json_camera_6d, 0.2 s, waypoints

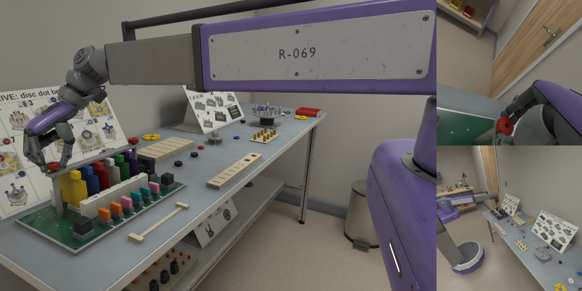R -357 39 655, -2 95 31, -82 16 -54, 20, tips 15 29 122, 24 64 123, 6 63 123, -8 28 64, -17 31 56. Base. Camera 394, 2 -95 -32
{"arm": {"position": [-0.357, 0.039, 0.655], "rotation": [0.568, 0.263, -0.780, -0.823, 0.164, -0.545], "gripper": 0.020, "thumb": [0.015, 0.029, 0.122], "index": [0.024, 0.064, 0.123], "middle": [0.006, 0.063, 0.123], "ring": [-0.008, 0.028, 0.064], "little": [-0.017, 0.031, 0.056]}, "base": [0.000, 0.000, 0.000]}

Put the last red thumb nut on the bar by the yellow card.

{"arm": {"position": [-0.357, 0.039, 0.656], "rotation": [0.116, 0.318, -0.941, -0.993, 0.012, -0.118], "gripper": 0.006, "thumb": [0.016, 0.042, 0.118], "index": [0.023, 0.058, 0.122], "middle": [0.006, 0.056, 0.120], "ring": [-0.008, 0.029, 0.063], "little": [-0.017, 0.031, 0.057]}, "base": [0.000, 0.000, 0.000]}
